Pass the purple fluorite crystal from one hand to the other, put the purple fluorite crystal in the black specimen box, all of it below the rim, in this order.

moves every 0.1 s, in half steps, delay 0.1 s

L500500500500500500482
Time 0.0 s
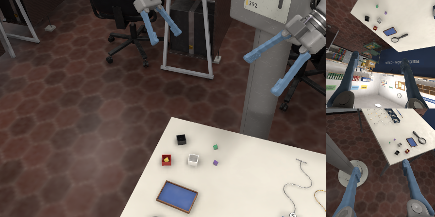C545 R493669510545568442440475424124e479667619 L554642420431569479533505406124e668634405

L495514498
L486536496501502497464
L472570495500504496500
L459602493501504493460
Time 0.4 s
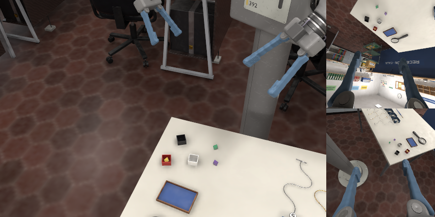C545 R493669510545568442440475424124e479667619 L552646420431570480532504405090e668636405

L451626491500504491480
L448638490500506491478
L448642490500506491500
L448646490500506491480
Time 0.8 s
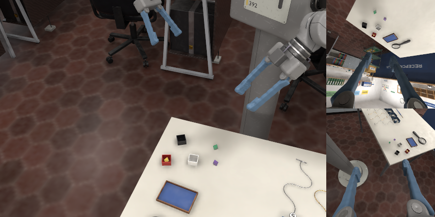C545 R493669510545568442440475424124e479667619 L544667418434573482529503404052e663645405

L447646491500506491500
L447646491500506491500
L448646490498506492500
L448646490498506492500
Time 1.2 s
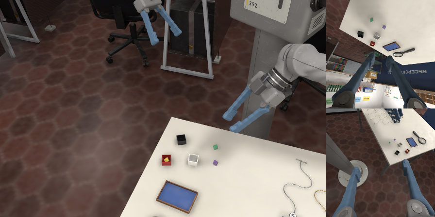C545 R493669510545568442440475424124e479667619 L537687416437576484526502404034e658653405

L451644491498506492500
L454642491500506491500
L462622494501504493500
L472594495499504494500
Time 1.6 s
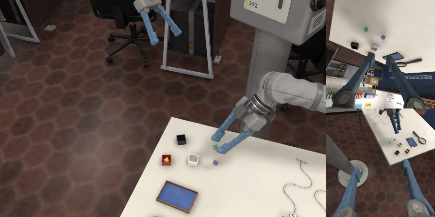C545 R493669510545568442440475424124e479667619 L529709415440579486523501403034e651664408

L485560497
L492532498
hold
L500504500500500500500
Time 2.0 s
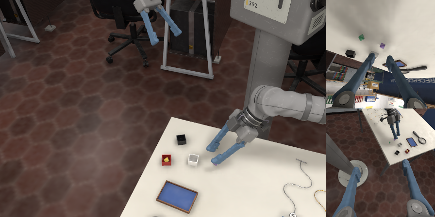C545 R493669510545568442440475424124e479667619 L526719414441580487522500402034e647670410

L500500500
hold
L500500500500500500492
L500512500
L503530501500498500500
L503544501
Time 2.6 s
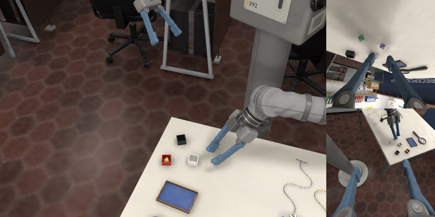C545 R493669510545568442440475424124e479667619 L526720414441580487522500402034e647671410

L503548501
L502538499
L500526500
hold
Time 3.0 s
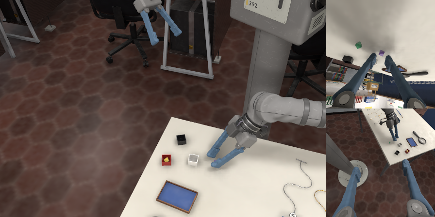C545 R493669510545568442440475424124e479667619 L527727414442580486523500403026e647673412

hold
hold
L500500500500500500474
hold
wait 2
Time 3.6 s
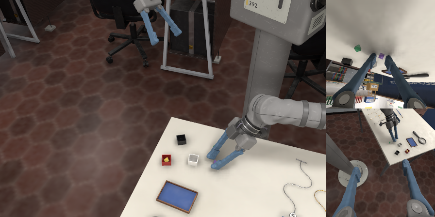C545 R493669510545568442440475424124e479667619 L527728414442580486523500403026e647674412

hold
hold
hold
hold
R499504482504506495489 L500492500
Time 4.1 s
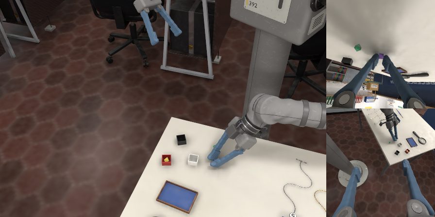C545 R493669510545568442440475424124e479667619 L526728414441580486523500403012e648674412

R497508463508514489478 L500480500503498501500
R497514433512524480500 L498464501511488503500
R497518412515532473468 L497452499524474507500e504490495
R496522399517536470500 L495448503544454512500e508500502
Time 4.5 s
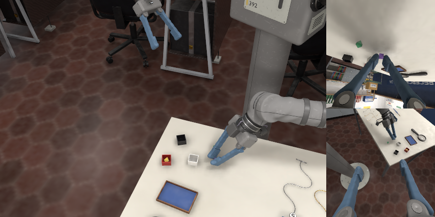C545 R492671502545567441431485430092e477670611 L526723414441580487528505404012e648673411

R497524392519538469489 L494446501558438518500
R498524389520540466500 L491450505571430520500
R498524389520540466489 L491452508575426520500
R498526389520540466500e506540396 L487456510579426518500
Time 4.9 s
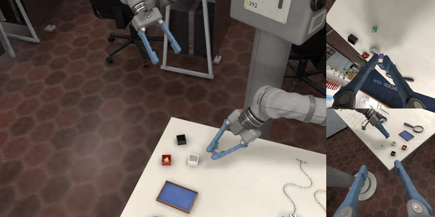C545 R492674485545565439417506445071e475676594 L525715415437577493556539427012e649675413

R499526391520540466488e511540397 L484460513579426515500
R500528390520540466500 L484464516581426514500
R501528392520540466489 L483468519584426510500
R504530392518540467500 L484474520585428508500
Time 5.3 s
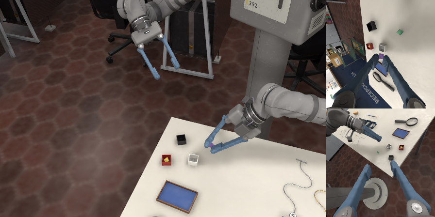C545 R492678470544564438411525462054e476681582 L523710417432574498571564470012e648680417

R505530394517540465489 L482478521586430507500
R507532393517540465500 L483484523587430504500
R508532395519540464489e539528410 L483486523588432501500
R510534396519540464500 L486488524590434498500
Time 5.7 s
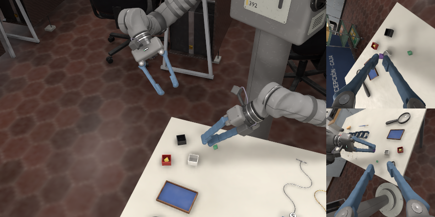C545 R493683453543563435412545485033e480685567 L520706420429570506568567530012e645689423

R513536396519540464500 L486490524592434497500
R519538398516538463500 L488494523593436494500
R523540402516538463500 L488494523594436491500
R532542409516538463500 L489494522594438488500
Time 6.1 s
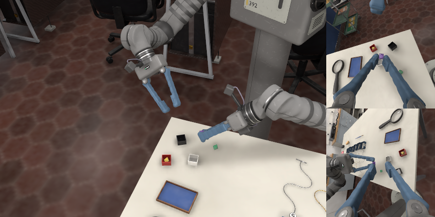C545 R496688437542561433422562508028e486688553 L518705424426566514549538579012e640697431

R539544418518538462500 L491494521595440486500
R545542438518538462500e549524461 L493496520595442481500
R547536458516538463500e539524483 L494496517594444480500
R538528479515532469500e522518502 L494496515581452480500
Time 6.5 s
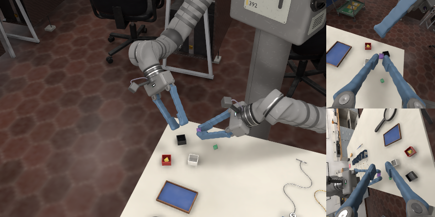C545 R503696424541559431443576532028e496692542 L516704427425561524516481597012e632705442

R530520492511524475500e517516509 L495496512564462483500
R517510497507516484500e508510507 L497498506540476489500
L497498504522488495500
hold
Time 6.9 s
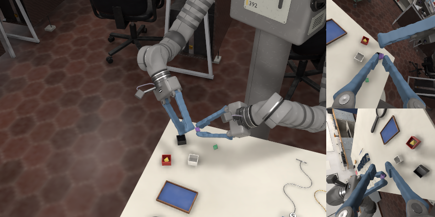C545 R506698423539559429455579541028e498694543 L516703429425559529497454589012e628707445

L500500500
hold
hold
R514508504499498503500
R527514508500496504500
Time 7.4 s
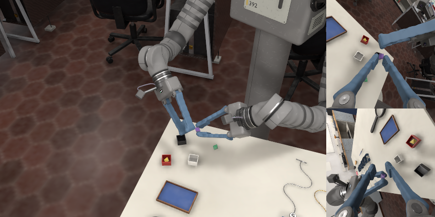C545 R507698423539559429456579542028e498695543 L516703429424559529497453588012e628707446

R537518509
R532514507
R524510505
R516508505
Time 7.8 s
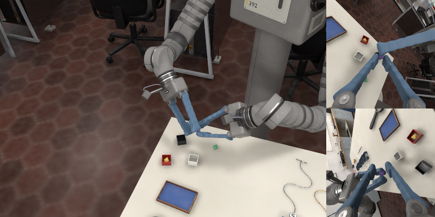C545 R512701424539560430454579541028e500697545 L516703429424559529497453588012e628707446

hold
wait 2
R500500500500500500472
hold
hold
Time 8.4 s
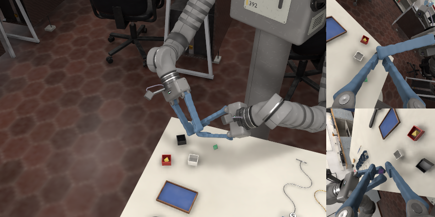C545 R513701425539560430454579541028e501697545 L516703429424559529497453588012e628707446

hold
hold
hold
hold
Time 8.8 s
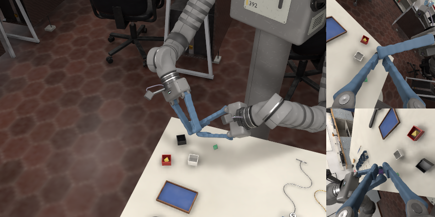C545 R513701425539560430454578541012e501697545 L516703429424559529497453588012e628707446

hold
L500500500500500500518
hold
hold
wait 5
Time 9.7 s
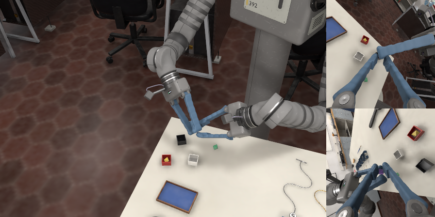C545 R513701425539560430454579541012e501697545 L516703429424559529497453588027e628707446

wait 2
R500500500499500503500 L507502501
R497498499 L517504502
R492498502499496510500 L540508498500500500524
R486498503495490519500 L564506492
